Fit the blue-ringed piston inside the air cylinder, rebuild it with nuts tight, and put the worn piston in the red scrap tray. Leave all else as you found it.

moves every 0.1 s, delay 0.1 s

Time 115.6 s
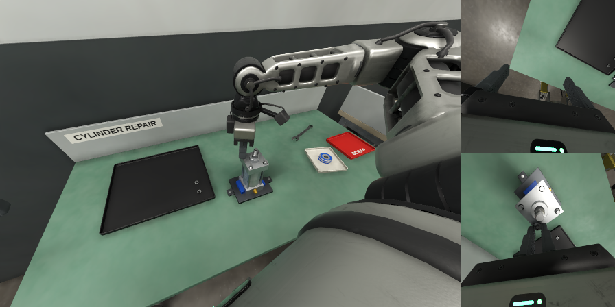C546 R509583331500600500503500400014e581519327 L399559268500600500583500555110e393488198 E467545

R501500498500448500500
R501500499500467501500
R500500500500491500510
R499500501500521500507e499496500
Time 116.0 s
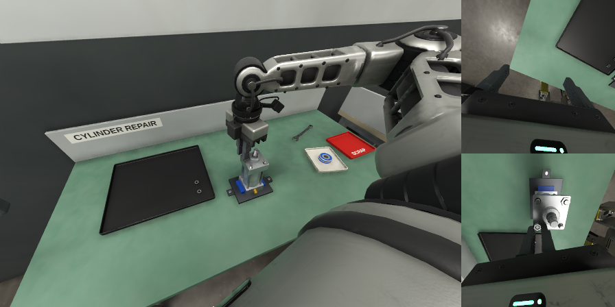C546 R510583330500600500558500419014e582520327 L399559268500600500583500555110e393488198 E467545

R499500502500544500500
R500500502500555500500
R500500502500557500500e500498500
R500500503500557500500
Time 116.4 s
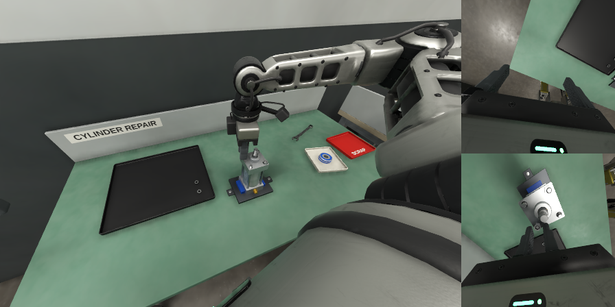C546 R509582331500600500509500400021e581519327 L399559268500600500583500555110e393488198 E467545

R501500503500556500500
R502501502500556500500e501498499
R502500501500556500500
R502500501500556500500
